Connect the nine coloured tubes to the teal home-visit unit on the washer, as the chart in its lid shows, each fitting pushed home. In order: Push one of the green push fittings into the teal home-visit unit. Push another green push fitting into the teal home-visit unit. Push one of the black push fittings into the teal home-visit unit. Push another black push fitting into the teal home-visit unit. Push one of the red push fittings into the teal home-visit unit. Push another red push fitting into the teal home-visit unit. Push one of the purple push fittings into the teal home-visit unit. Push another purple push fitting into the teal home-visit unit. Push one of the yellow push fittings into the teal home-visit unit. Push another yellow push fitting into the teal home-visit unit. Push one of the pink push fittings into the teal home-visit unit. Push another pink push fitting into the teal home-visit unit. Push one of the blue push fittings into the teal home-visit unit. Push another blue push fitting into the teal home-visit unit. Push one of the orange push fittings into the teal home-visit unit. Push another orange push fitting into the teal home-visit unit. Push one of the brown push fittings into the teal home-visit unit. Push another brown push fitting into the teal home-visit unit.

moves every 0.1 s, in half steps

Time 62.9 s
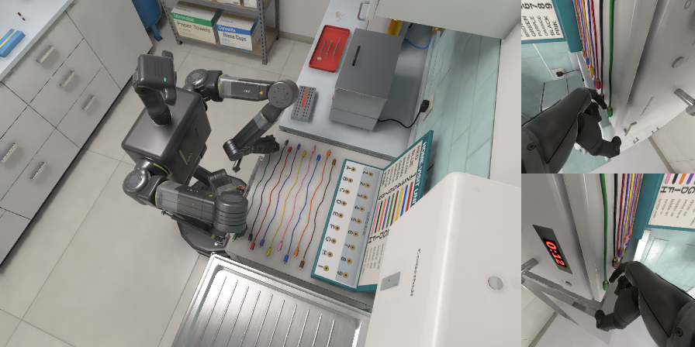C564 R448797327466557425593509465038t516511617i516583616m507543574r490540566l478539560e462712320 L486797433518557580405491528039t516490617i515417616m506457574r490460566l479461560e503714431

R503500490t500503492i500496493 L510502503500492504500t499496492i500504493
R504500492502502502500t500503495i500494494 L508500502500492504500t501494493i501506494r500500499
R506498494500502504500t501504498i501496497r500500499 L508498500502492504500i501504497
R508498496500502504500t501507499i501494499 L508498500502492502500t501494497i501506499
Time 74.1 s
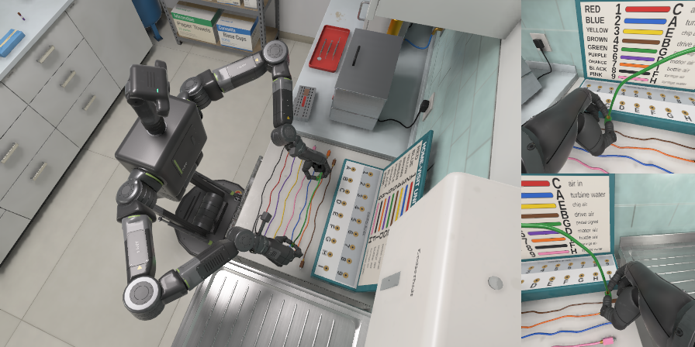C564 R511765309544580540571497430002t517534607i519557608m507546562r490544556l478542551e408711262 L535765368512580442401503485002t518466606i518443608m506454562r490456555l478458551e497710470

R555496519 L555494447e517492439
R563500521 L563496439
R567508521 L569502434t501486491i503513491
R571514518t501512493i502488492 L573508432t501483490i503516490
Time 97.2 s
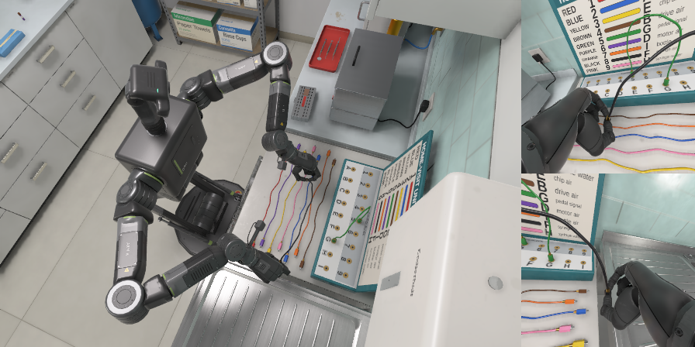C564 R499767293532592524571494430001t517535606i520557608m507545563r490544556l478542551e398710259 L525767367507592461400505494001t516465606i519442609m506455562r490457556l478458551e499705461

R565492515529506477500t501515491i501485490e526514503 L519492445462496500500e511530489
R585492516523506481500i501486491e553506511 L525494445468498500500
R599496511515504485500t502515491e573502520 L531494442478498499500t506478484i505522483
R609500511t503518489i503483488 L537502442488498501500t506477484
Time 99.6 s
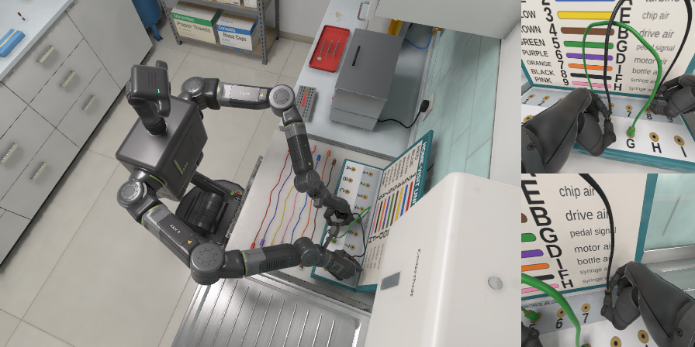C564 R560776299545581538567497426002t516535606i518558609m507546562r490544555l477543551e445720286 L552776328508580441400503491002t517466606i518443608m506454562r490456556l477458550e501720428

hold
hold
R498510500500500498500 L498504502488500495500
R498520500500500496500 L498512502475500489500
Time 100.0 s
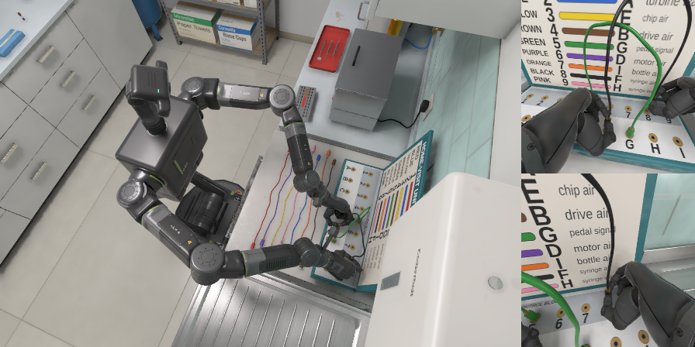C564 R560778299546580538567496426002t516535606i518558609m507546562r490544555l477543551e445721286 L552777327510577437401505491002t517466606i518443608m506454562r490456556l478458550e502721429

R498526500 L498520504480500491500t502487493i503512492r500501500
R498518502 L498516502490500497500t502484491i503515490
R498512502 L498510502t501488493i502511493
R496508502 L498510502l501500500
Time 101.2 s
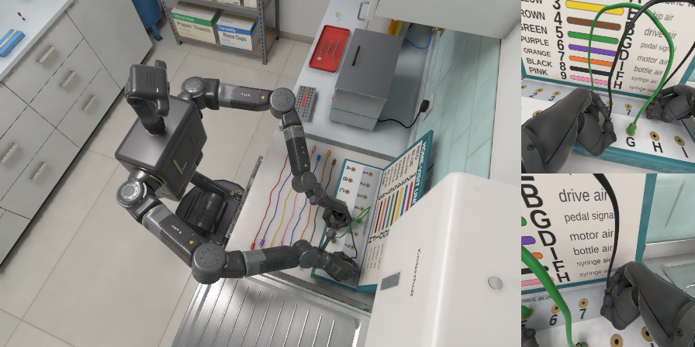C564 R560783299547580538567495426002t517535606i519558608m507545562r490544556l478542551e446725286 L552781327512572432401507490002t517466606i519442608m506454562r490457556l478458550e502729431

Rt504524484i505477482
hold
hold
R498514502 L500514502
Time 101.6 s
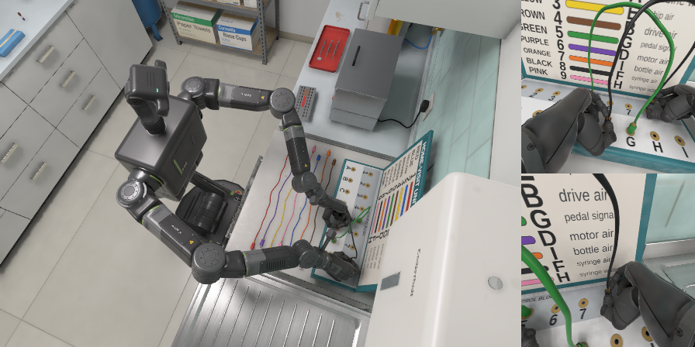C564 R560783299547580538567495426002t517535606i519558608m507545562r490544556l478542551e446725286 L552782327512572432401507490002t518466606i519442608m506454562r490457556l478458550e502729431

R498518500 L500518502
R498522500 L500522502
R500524502 L500526502e500508492
R500528502 L500528500
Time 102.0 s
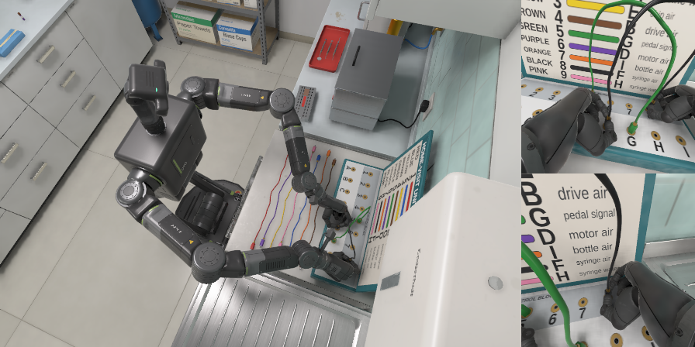C564 R560784299548579538567495426001t517535606i519557607m507545562r490544556l478542551e446726286 L552782328512572431401508490002t519466606i519443607m506454562r490457556l478458550e502730431

R500528502 L500530498
R502530502
R502530504 L500524496
hold
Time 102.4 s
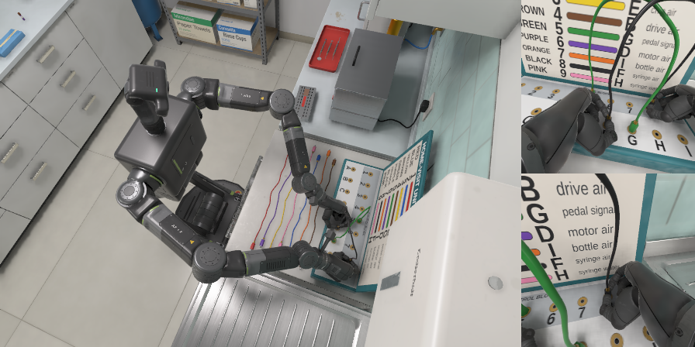C564 R560785299548579538567495426001t518535606i519557607m507545562r490544556l478542551e446727287 L552784327512572431401507490002t519466606i519443607m506454562r490457556l478458550e502730430

hold
hold
hold
hold
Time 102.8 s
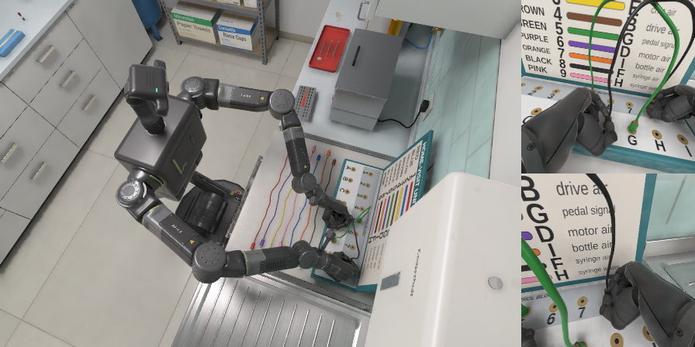C564 R560785299548579538567495426001t518535606i519557607m507545562r490544556l478542551e446727287 L552784327512572431401507490002t519466606i519443607m506454562r490457556l478458550e502730430

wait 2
R500520504t503523486i505478485 Lt502476484i505521485
R500512504t501512494i502488494 L498512500t500488494i502511494
R498504502t500499500i500499500 L498504502t500501500i500501500
R498502502i500501500 L498500500i500499500
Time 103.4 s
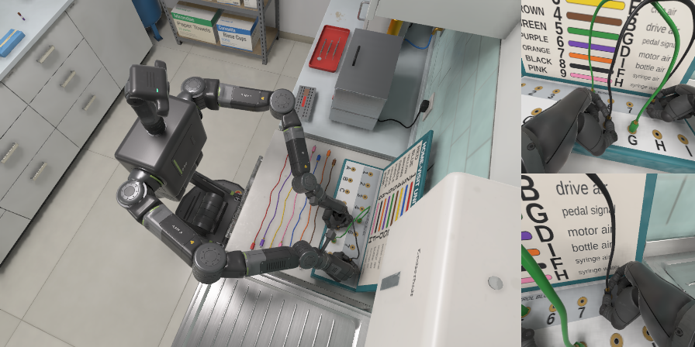C564 R560785298547580538567495426002t519534606i519557608m507545562r490544556l478542551e446726286 L552784327512572432401507490003t520466606i519443607m506454562r490457556l478458550e502730431

R498498502t500498500i500502500 L498498500t500502500i500498500
R496496504t500498500i500502500 Lt500502500i500497500
Rt500496500i500503500 L496494502t500503500i500497500
R496492504 L494494502t500503500
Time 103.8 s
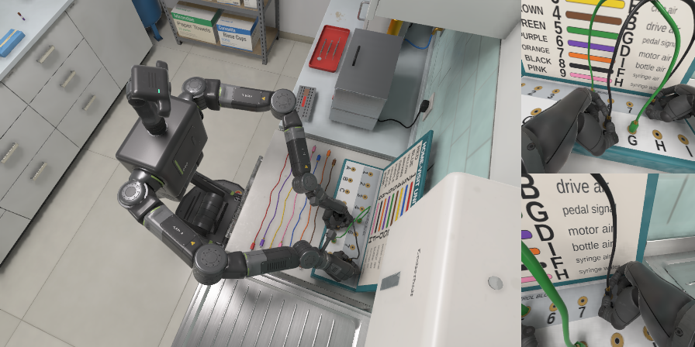C564 R560785299547580538567496426006t519531606i519560608m507545562r490544556l478542551e446726286 L552784327512572432401507490007t520469606i519440607m506454562r490457556l478458550e502729431

R496490502t500499500 L494490504t499501500i499498500m500501503r500501502l500501502
R488484497t499501500i499502500m500499505r500498503l501499504 L495486512i499498500m500501506r500501504l500501503
R480480491m500498507r500499503l500499503e485480485 L493478522t498499500m500500506r500503505l501502506
R467472488498500502500m500498508r500499505l501498505 L484472535504502500500m500500506r500501506l500501504
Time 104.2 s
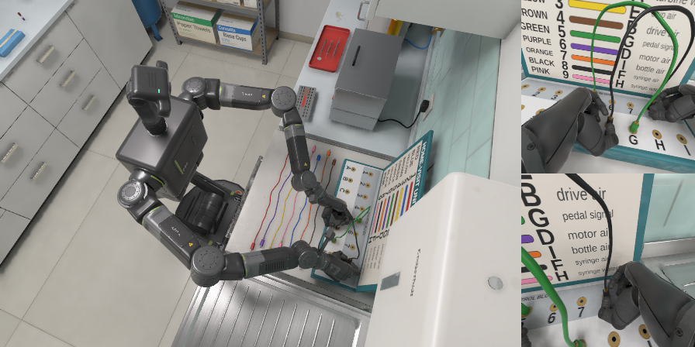C564 R558783298547580538567495426008t518531606i518563608m507543567r490542558l478541553e444724284 L551781329512572432401507490009t518470606i518437607m506455568r490459560l478460554e502728434

R455468488494498504500m500500506r500499503l500499503 L472464543510502499500t499503500i500497500m500501505r500500504l500500502
R439466491487496511500m500501504r500497504l500500503 L456462550520504499500t499509501i499491500m500500502r500499503l500500502e502446536
R428464498479494515500m500501503r500498504l500500503 L445462553528506499500t498513501i498487500m500500502r500500502e498432532
R418466506475492519500t500500501l501500502 L437468557534506498500t497514506i498484507m500500502e495434524
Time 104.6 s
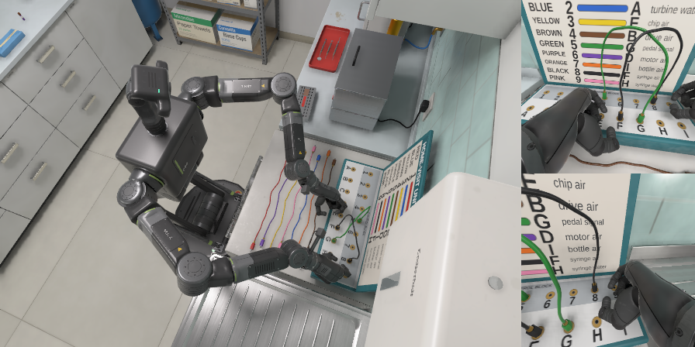C564 R547776295541585532569493428008t518531606i518563608m507543573r490540564l478540558e436715277 L543774339511580441401509493022t517478607i517428607m506456572r490459564l478460558e503718442

R417474514471490521500 L437476561538506498500t498515512i498483515r500501501l501500501e493440520
R419484520471490523500r500501501l501500501 L443486567540508498500t499513516i499490515l501500501
R423488524469490524500t500497500i500503500 L453490568540508498500t502507510r500500501
R427492526469492524500t499491500i499508500 L459496568540508498500t500502504i500499503l500501501e489454511
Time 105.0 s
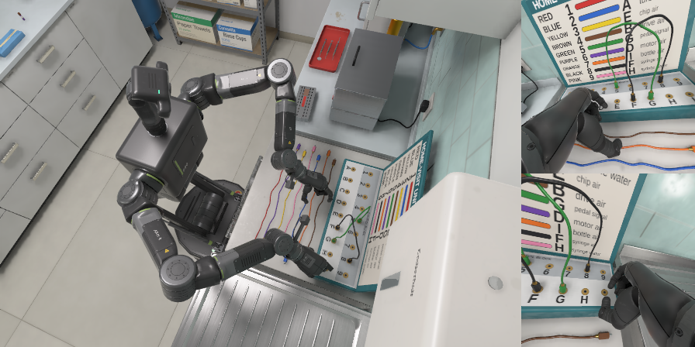C564 R530773298527595516574490434009t518530607i518564608m507544574r490540565l479540559e430706274 L532771353511592462401512500047t515495623i515412624m506456574r490460566l479460559e501707447

R431496528469492524500t498487501i498513500 L461498566542508498500t500501501e488454509
R433498527471490523500t497486506i498516506 L463498564540508498500e488460503
R433500525471490523500t497485512i498517514 L465502564540508498500e490468506
R435500525469490524500t499486515i499509515 L467502564540506498500e490470503
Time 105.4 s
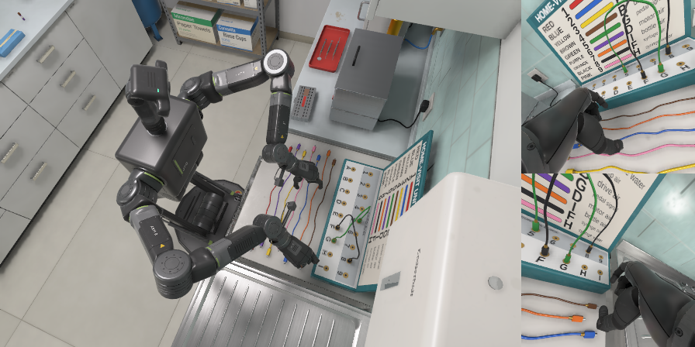C564 R516773302511599496580489441036t515513614i515584616m507544574r490540566l479540559e429699276 L525772367511599489401512509048t515496624i515410625m506456574r490460566l478461559e499699449

R439500527471492523500t501492510 L471502564540506498500e490470499
R437504529471492523500t501497504i500502503 L469504564540508498500e490472497
R437500529471492523500t500499501e519482525 L471502564540508498500e490474495
R435504527469492524500e521496521 L471504564540506496500e492476492
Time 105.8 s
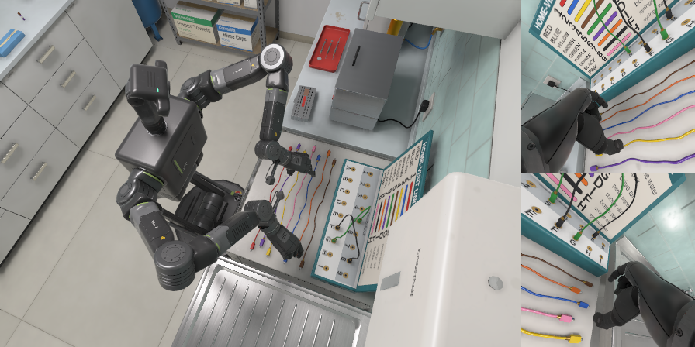C564 R503773307497597476585490448047t515505624i515589625m507544574r490540566l479540559e432693281 L519773380513598515402510517048t515496624i515410625m506456574r490460566l478461559e497693449

R437504527469492524500 L471504564540506496500e492478490
R437506529471490521500 L471506564540508498500
R437506529471490521500 L471508564538508498500
R433510529471492523500 L469512566538506498500
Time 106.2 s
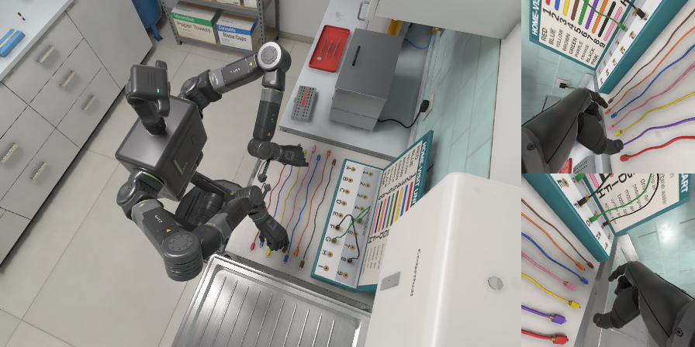C564 R490774311485589456589493456048t515504624i515590625m507544574r490540566l479540559e437691287 L514774394517590540403507525048t515496624i515410625m506456574r490460566l478461559e495690447

R433514529471492523500 L469516568538506498500
R432522531471492523500 L469520570540506498500e499496476
R431528529471492521500 L467526570540506496500
R433538529471492521500 L467536568538506496500
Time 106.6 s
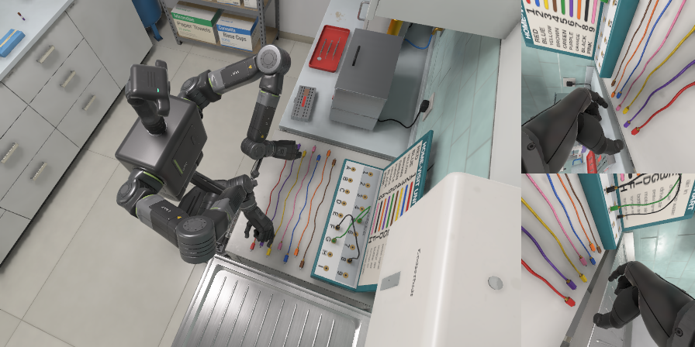C564 R476778316475575438592499462048t515504624i515590625m507544574r490540566l479540559e446692297 L508778409521576562405501530048t515496624i515410625m506456574r490460566l478461559e495689443

R437546527473492519500 L469548564536506498500
R451552522477494517500 L476554549530506498500
R469552514483496513500 L484554535524504499500
R482546507488498509500 L489546519516502499500
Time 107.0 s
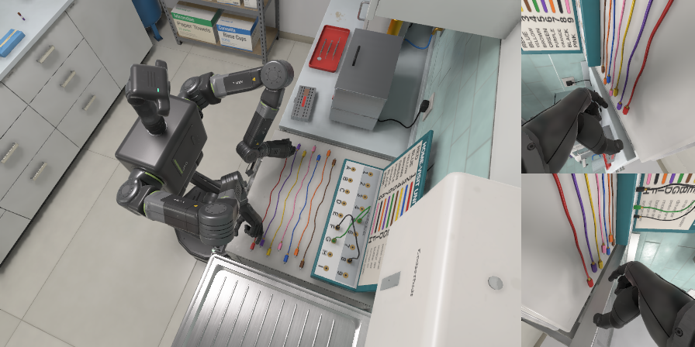C564 R466788320470560425594504466048t515504624i515590625m507544574r490540566l479540559e456701310 L503788421524561576406496534048t515496624i515410625m506456574r490460566l478461559e498698435

R490534503 L494534506508502500500e504530470
R494518500498500502500 L496520500e501512480
R498506500 Le500506492
hold
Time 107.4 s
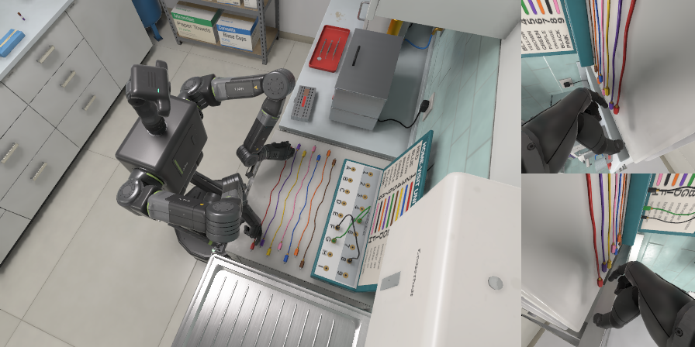C564 R465792321469557424594505466048t515504624i515590625m507544574r490540566l479540559e458706312 L503793422525558578406495534048t515496624i515410625m506456574r490460566l478461559e499702431

hold
R500512498 L498510498500502500500
R502524494500498500500 L498520496
R500526494 L498524496500502500500e508530496
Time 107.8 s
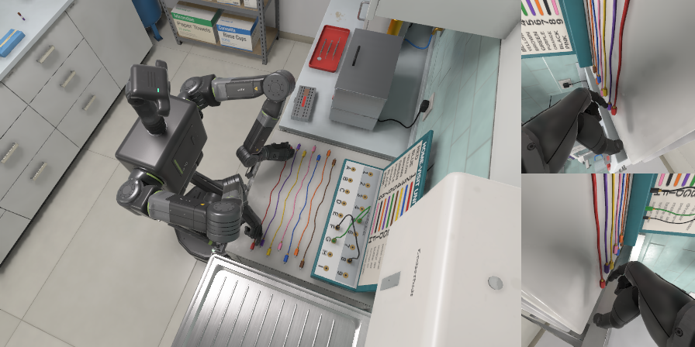C564 R465795320470557424594505467048t515504624i515590625m507544574r490540566l479540559e458707312 L503795421526558578406495535048t515496624i515410625m506456574r490460566l478461559e499704430

R498518498 L498518498e506530504
R490510503 L492510502
R480504505 L486502507
R476498507 L480498507
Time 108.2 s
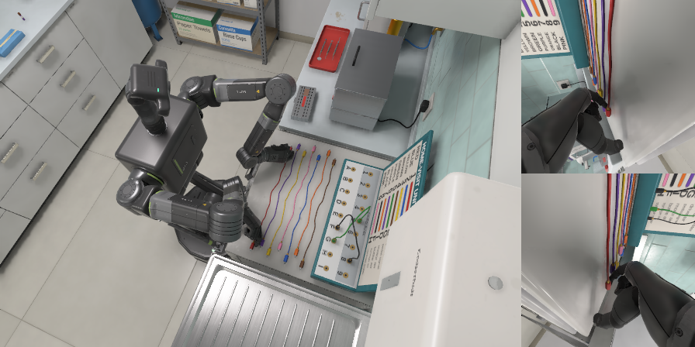C564 R464798320470557424594505467048t515504624i515590625m507544574r490540566l479540559e459710313 L502798422526558577407495535048t515496624i515410625m506456574r490460566l478461559e500708431

R476496507 L480498507
R476498507 L480498505
R476500507 L480498507
R476500509 L480498507
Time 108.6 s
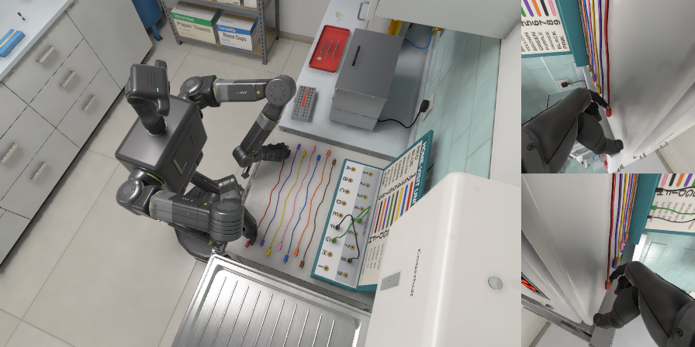C564 R459798322470557424594505467048t515504624i515590625m507544574r490540566l479540559e460711314 L498798423526558577407495535048t515496624i515410625m506456574r490460566l478461559e501709430

R476498507 L482498505
R486494505 L490494503
R498492500500502500500t500501499i500497496 L500490500t500499499i500502496
R506492498502508502500t500504496i500497497 L506492498502496502500t500496496i500503497
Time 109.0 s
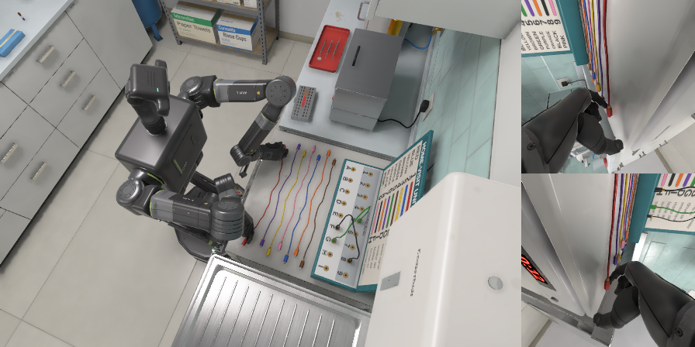C564 R457797323470557424594505467047t515504624i515588624m507544574r490540566l479540559e460711315 L496797424526558577407495535047t515496624i515412624m506456574r490460566l478461559e501709430

R508496496502512504500t501509500i501492501m500500499r500500499l500500499 L508496498502490504500t500490500i501508501m500500499r500500499l501499499
R506500492502514504500t500499499i500499497m499500500r500500501l500499500 L510500501502488504500t500501499i500500498m500500501r500501500l501500500
R503504488502512504500t500501494i500498492r500500501 L510502505500490504500t500500494i500502492r500500501
R503504486502510504500i500500492m500500501l500500501 L510504507500490504500t500496486r500500501l500500501
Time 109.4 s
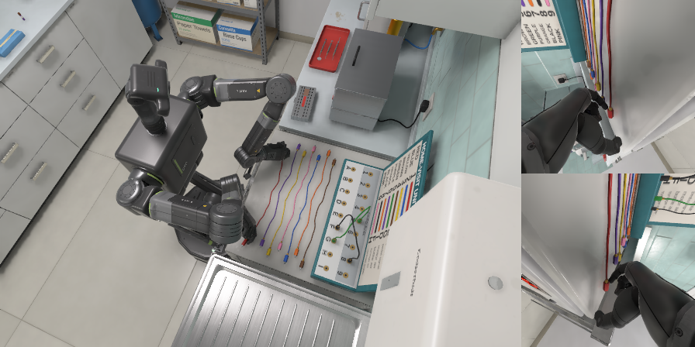C564 R458797322462557428591508459040t516508621i515583619m506544574r490540566l479539559e459711312 L498797424519557580405492529041t516492621i515416620m506456574r490460566l479461559e501709433

R503504488502510504500t500505490i501496490 L510504507500490504500t499496490i500504490
R503502490502510502500t500504492 L510502503502492504500t500496492i501504492
R506500492502510502500t501506492i501494495 L508500502502492504500t501495495i501506494
R506498494502510504500t500505495 L508496498500492504500
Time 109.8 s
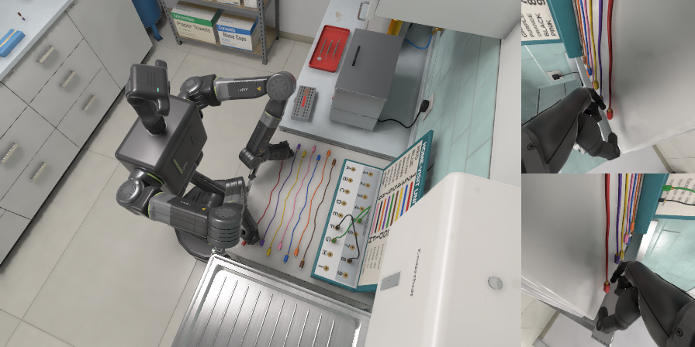C564 R459798320455557431587511453032t516514609i516578609m506544574r490540566l478539560e458711309 L500798425512557581403488523031t516485608i516422609m506456575r490460567l479461560e501709435

R508496496502512504500t501506497i501493499 L508496498500492504500t501494498i501506499
R506496496500510502500t500505499i500494499 L508496498500492502500t501495500i501505500
R506498494500508502500t501507500i500495500 L506498500500494502500t501493500i501505500
R506498494t501509500i500495500 L506498500500496502500t501492500i501505500
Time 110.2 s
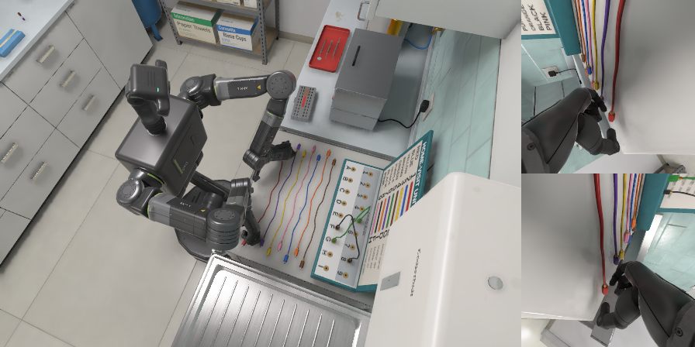C564 R460798319450557435584513447021t516522607i517571608m506544575r490540566l478539560e457711308 L502798425507557582403486518021t517478607i517429608m506456575r490460567l479461560e501708436

R506498496i500495500 L506498500i500505500
R502498498t500499499i501496498m500500499r500500499l500500499 Lt500497499i500502499r500500499
Rt500506497i502489495m500500497r500500497l501500498 Lt500498498i501508497m500500498r500500498l500500498
Rt500499500i500499500m499500500r500499500l501500500 Lt499503500i500502500m500501500r500500499l500500499
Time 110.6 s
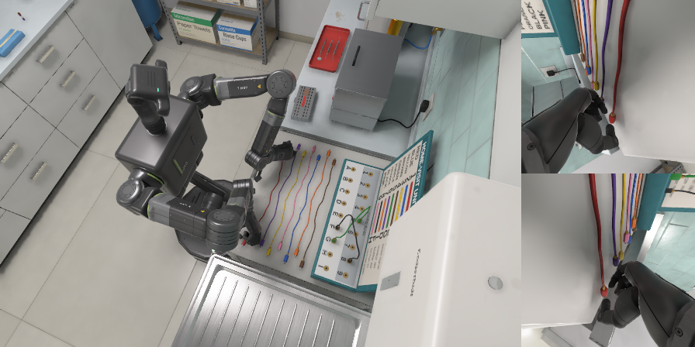C564 R461798318449557435583514446011t517527605i518563606m506544573r490540565l479539559e457711307 L503798425506557582402486517011t517471606i518434607m506456574r490460566l479461559e501708437

Rt500501501m500500501r500500501 Lt500501500
Rt501505499i501496500m500500499r500500499l500500499 Lt501492498i501507498m500500499r500500499l500500499
Rt501501500i500501501m500500501r500501500l500500501 Lt500499500i500500501m500499500r500500501l500500501
Rm500500501r500500501l500500501 Lt500501501
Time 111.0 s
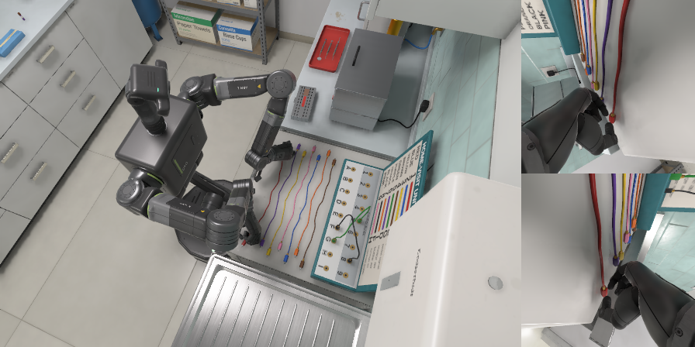C564 R461798318449557435583514446005t518532605i519561606m506543573r490540565l479539559e457711307 L503798425506557582402486517005t518468605i518439606m506457573r490460565l478461558e501708437

R498498498t500497501r500500501l500500501 Lm500500501
hold
hold
hold
R500502498 L500502498500502500500
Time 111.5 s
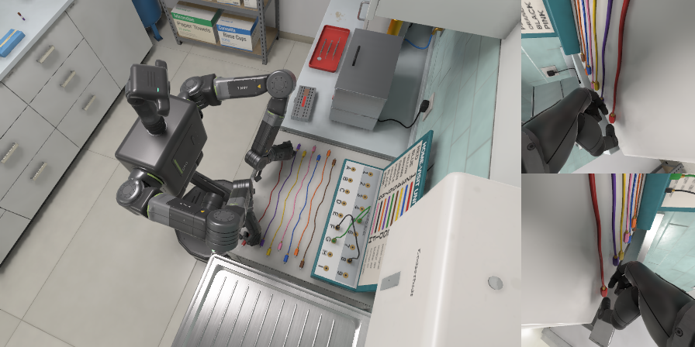C564 R461798318449557435583514446010t518529606i518565608m506544574r490540566l479539560e457711307 L503798425506557582402486517011t517471606i518435608m506457574r490460566l478461560e501708437

R502508496 L502508498500506500500
R502512498 L502512498
R500512500 L500512500
hold
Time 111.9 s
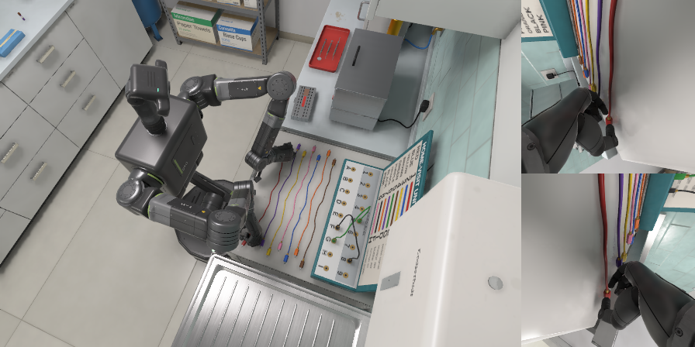C564 R462800317449556435583514446010t518529606i518564607m506544574r490540566l479539560e457712307 L504800424508557582403486519010t517471606i518436608m506457574r490460566l478461560e501710436

hold
Ri500501500 Li500499500
Rt500505500i501496500 Lt500495500i500505500
hold
Ri501495500 Li501505500
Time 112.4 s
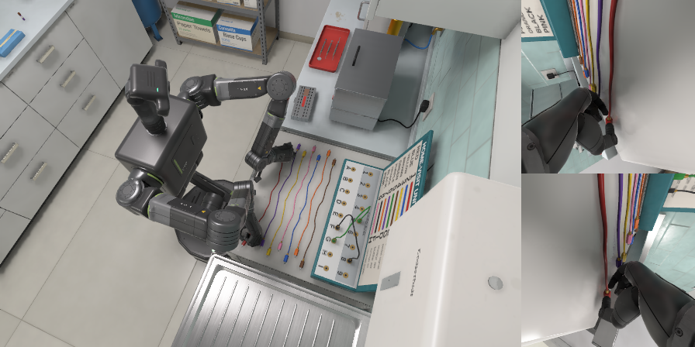C564 R462800317449557435583513446006t518532606i518563608m506544574r490540566l479539560e457712308 L504800424508557581403486519006t517468606i518438608m506457574r490460566l478461560e501710436

Rt500502500i501495500 Lt500498500i501505500
Li501505500
Rt500502500i500495500 Lt500498500i501505500
Rt500502498i500496498 Lt501498498i501504497r500500499
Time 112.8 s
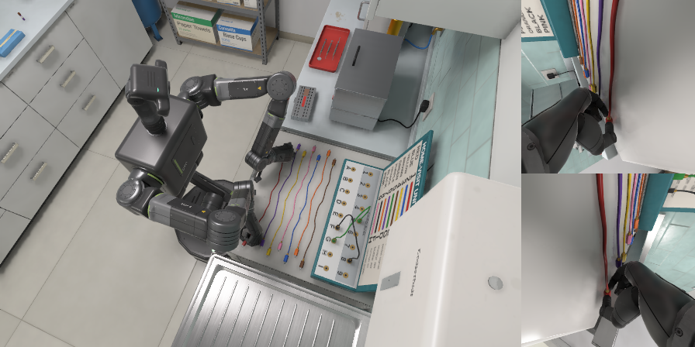C564 R462800317449557435583513446002t518534607i518559608m506544574r490540566l479539560e457712308 L504800424508557581403486519003t517466607i518441609m506457574r490460566l478461560e501710436

Rt501511493i502488493m500500497r500500497l500500498 Lt502489493i503512492m500500497r500500497l501500498
Rt503519488i504482487l501500497 Lt503480487i504519486
Rt503522486i505480485m500500497r500500497 Lt502478486i503520486m500500497r500500497l501500497
Rt503523485i505478485m500500497r500500497l501501497 Lt502477485i502522485m500500497r500500497
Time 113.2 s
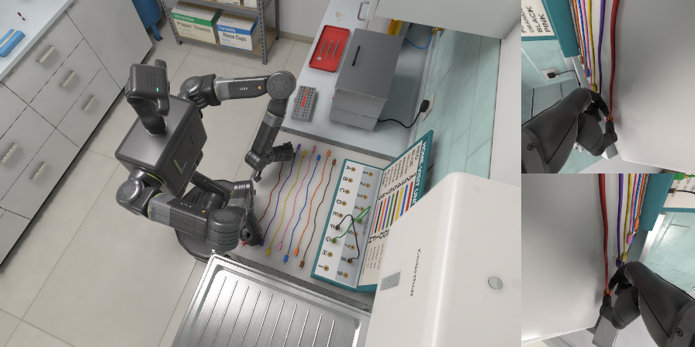C564 R462800317449557435583514446002t518535606i518559608m506544571r490540563l479539557e457712308 L504800424508558581403487519002t519466606i519442607m506457571r490460563l479461557e501710436

R498496498m500500497r500500497 L496498500m500500497r500500497l501500497
R498494500498500496500m500500497r500500497l500500498 L496496500500500496500m500500497r500500497e497498488
R498494500493500488500m500500497r500500497l500500498 L498496500497500486500t502477484m500500497r500500497l500500498
R496496500489500483500t501521486i504481487m500500497l500500498 L498496500497500480500m500500497r500499497l500500498
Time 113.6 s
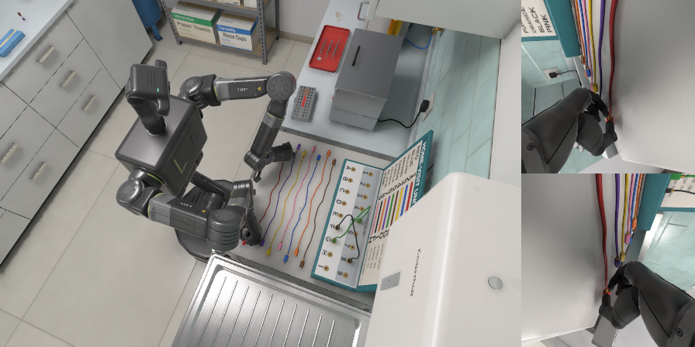C564 R462799317451557434584510446001t519535607i518558608m506544567r490540559l479540554e458712308 L504799424510558581402490520001t519466607i519443608m506456567r490460560l479461554e501709435

R496496500489500483500t500518489i503484490m500500497r500501497l500501498 L496498500497500480500t502478485i504520486m500500497l500500498
R498498500491498488500t499513492i502488493m500500497l500501498 L496498500497500486500t501482488i503516489m500500497r500499498l500499498
Rt499511494i501490494l500501498 Lt500487492i502512493m500500497r499499498l500499498
Ri502490494m500501498r499501499 Lt500489493i502510494m500499498
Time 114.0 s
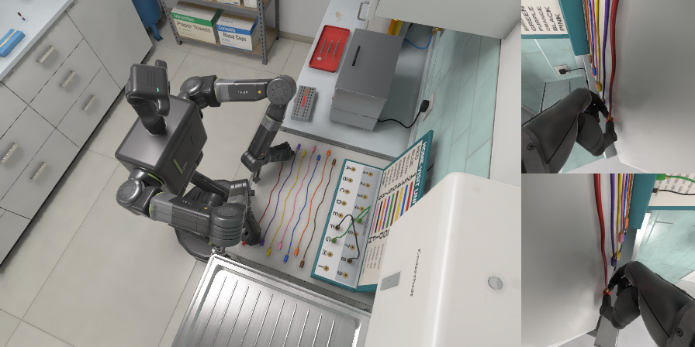C564 R462799317456557431585500447001t518535607i518558608m506544563r490541557l478541551e459713311 L504799424516558580402500519001t519466607i518443608m506456563r490459557l479460552e501711432

Rl500501499 Lr499499499l500499499
Lm500499500r500498499
Rt500509495i502491495r500502499 Lt500491495i502509495l500499500
R496504500t500506496i502493496 L498502500t499493496i501507496
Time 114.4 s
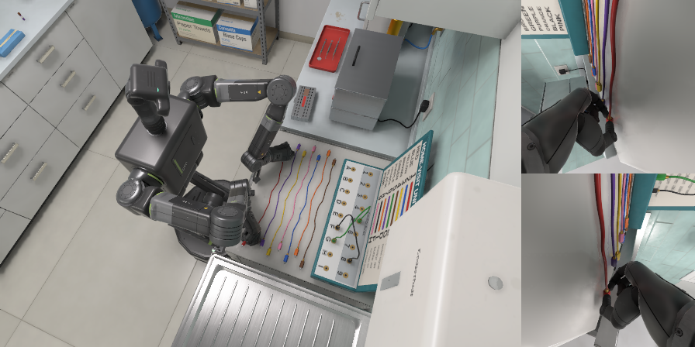C564 R462799317456557431585500447001t518535607i518558608m506545562r490542556l478542551e459713311 L504799424516558580402500520002t519466607i519443608m506455562r490457555l478459551e501711432

R496510500t499505497i501495497 L498508500t499495497i501505497
R498512500t499504498 L498512500t499496498i500504498
R498514500 L498514502i501505498
R498512500t502504499i501495498 L500512502t502496498
